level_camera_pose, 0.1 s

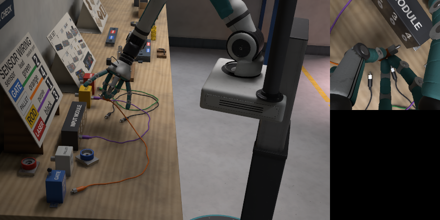R -179 770 1587, -42 80 -43, -13 42 90, 7, tips 0 -10 145, 92 -29 144, 7 11 146, -7 11 146, -91 -30 144. Base. Camera 902, 3 46 89, 100 -7 0
R455693647458580457487542590007t500500500i500500500m500500500r500500500l500500500 B500500500

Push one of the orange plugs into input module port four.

R452698646458580457487542590008t500520486i498500501m487477481r513479482l502501501
